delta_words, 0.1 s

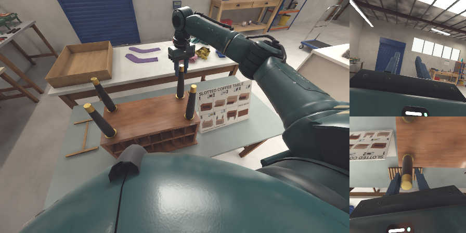R 32 328 534, 2 100 0, -87 1 -50, 38. L -392 -35 320, -18 -46 87, 98 0 20, 42. Base. Head -17 52. Camera 747, 0 79 61, 100 0 0

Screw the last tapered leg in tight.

R right 0 cw 1 close 38 L right 0 B500500500 E500500
